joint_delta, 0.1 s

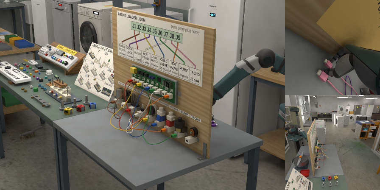R joints -81 58 78 6 -19, 166 691 15, 20 2 -98, -10 99 0, 14, tips 15 26 124, 15 67 125, 6 43 75. Torso joints 668. Base. Camera -1928 1136 995, 94 -10 -33, -10 -99 -1

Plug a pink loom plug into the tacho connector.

R500500500500500496t500505500i500496500m500500500 B500500500
